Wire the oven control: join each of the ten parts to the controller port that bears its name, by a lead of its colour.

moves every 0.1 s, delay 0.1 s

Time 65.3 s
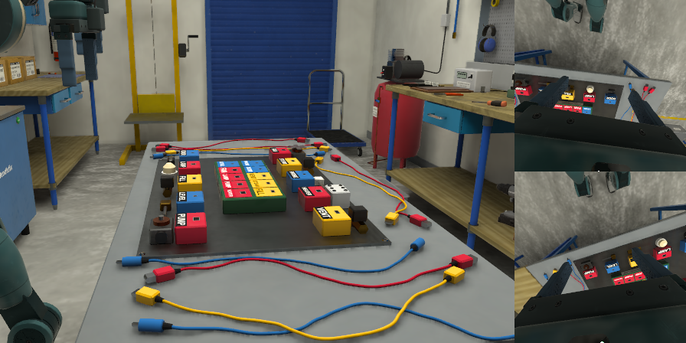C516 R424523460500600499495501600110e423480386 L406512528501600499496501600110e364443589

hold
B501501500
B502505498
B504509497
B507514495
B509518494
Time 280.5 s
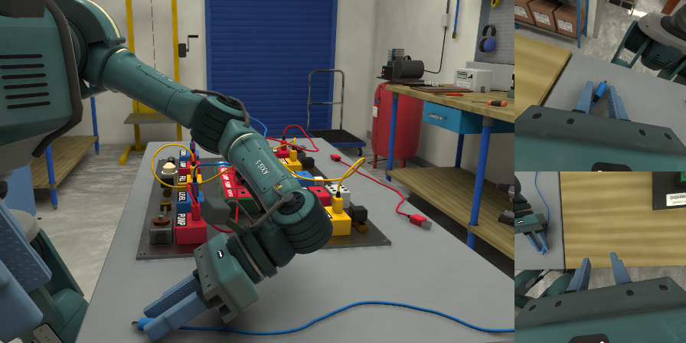C516 R471540310540591513531500405036e386528287 L470585372417553480477501597018e485540451

hold
hold
hold
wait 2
L501487503502496495500
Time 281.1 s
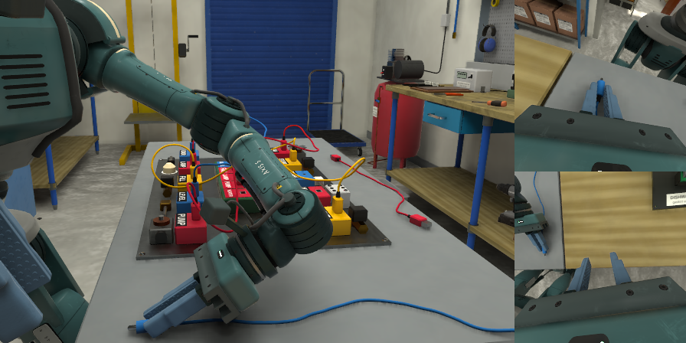C516 R471540310540591513531500405036e386528287 L470585372417553480477501597013e485540451

L502473506504491490500e518477532
L505462512504489488500
L508459519504488489500
L511460526504488489500
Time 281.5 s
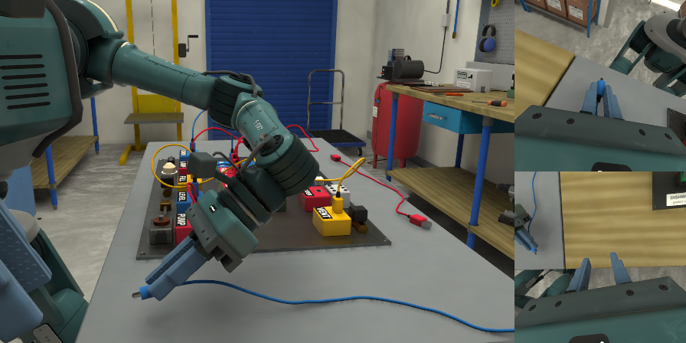C516 R471540310540591513531500405036e386528287 L472570378432567471461500592013e493528467

L513464532505489490500
L516468537505490490500
L517472540506489490500
L518476542507489491500
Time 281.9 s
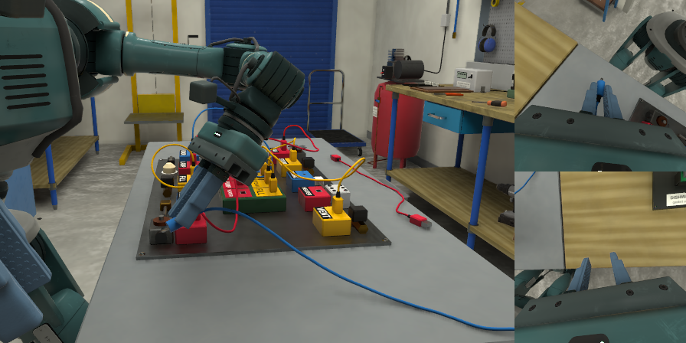C516 R471540310540591513531500405036e386528287 L479556394449579466446501584013e495514486

L518479543507489491500e491471540
L519482544508489491500
L519485545508489491500
L519487545508490491500
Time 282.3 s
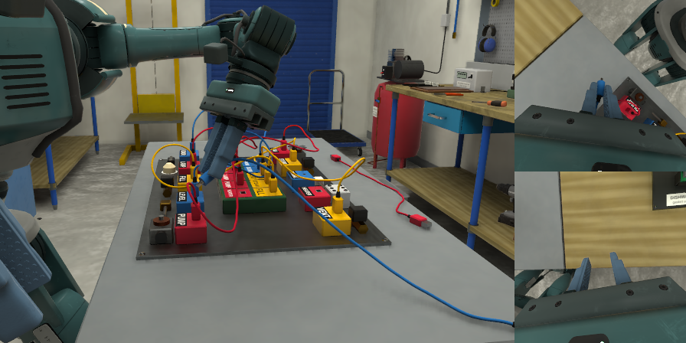C516 R471540310540591513531500405036e386528287 L487548413467589468432501573013e489503504

L520488546509489492500
L520489546510489492500
L520491546510489492500e481485526
L520493546510489493500
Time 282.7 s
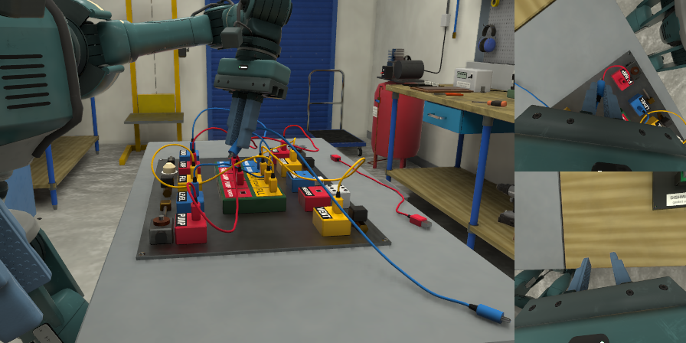C516 R471540310540591513531500405036e386528287 L496543434483596477420501561013e481496518

L521494547510489494500
L521495548510489494500
L521496547511489494500
L521498547511489494500
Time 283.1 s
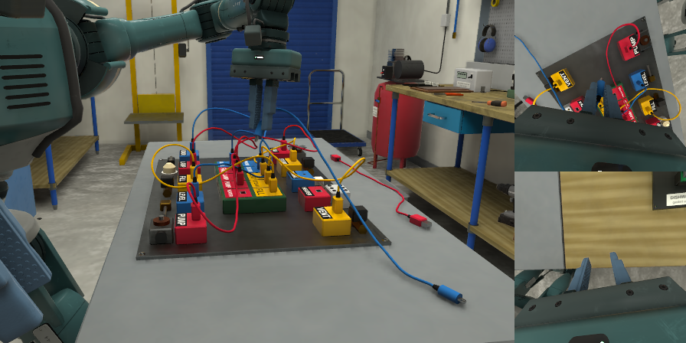C516 R471540310540591513531500405036e386528287 L505540455495599490411501546013e473495527

L521500547511489495500e486497513
L520502548512489495500
L520503547512488495500
L521505547512488496500
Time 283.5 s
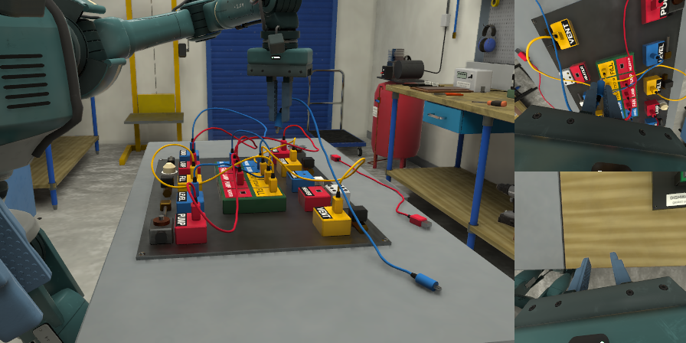C516 R471540310540591513531500405036e386528287 L514541476503600507404501530013e467495532

L521508547512489497500
L520513546512489497500
L519518544512489498500
L517526539512489498500e502504499
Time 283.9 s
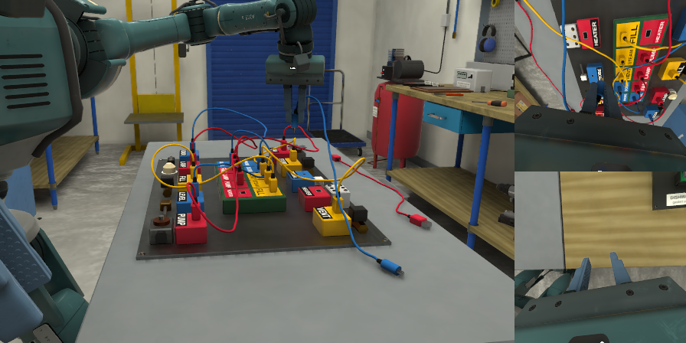C516 R471540310540591513531500405036e386528287 L523547497504597525401501512013e466497534

L514533532512489499500
L509536521512489499500
L505537511512489499500
L502530504513489500500
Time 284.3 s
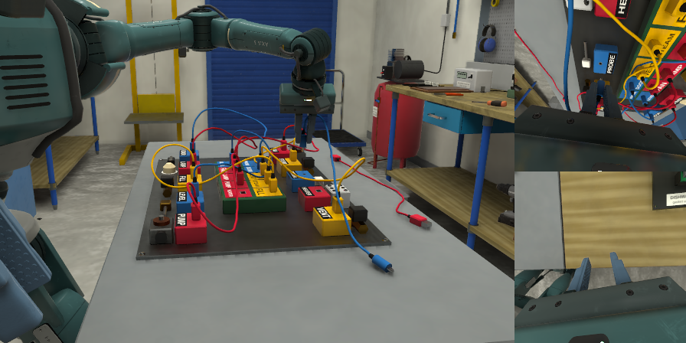C516 R471540310540591513531500405036e386528287 L527562507499590543400501495013e471501530

L501522500511490501500
L500512499507494500500
hold
hold
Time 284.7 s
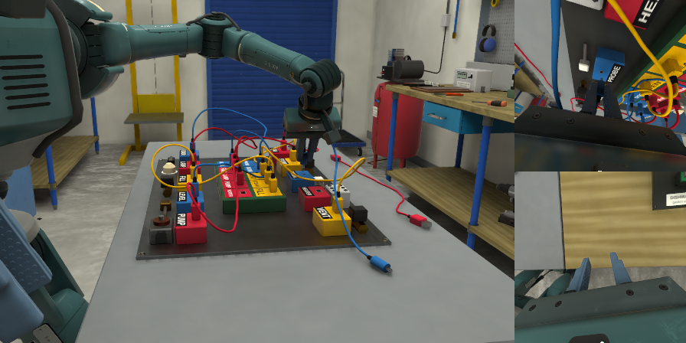C516 R471540310540591513531500405036e386528287 L528568507494585553401502485013e476503525

hold
hold
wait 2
L502503500
L503507500499500500500
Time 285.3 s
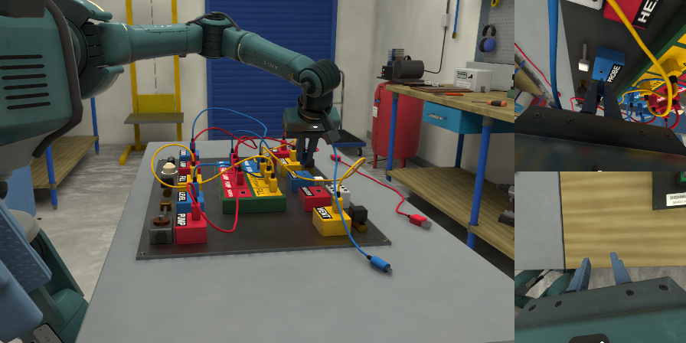C516 R471540310540591513531500405036e386528287 L528569507494585552401502485013e476503525

L502508500
L501508500
L500511500
L500513500
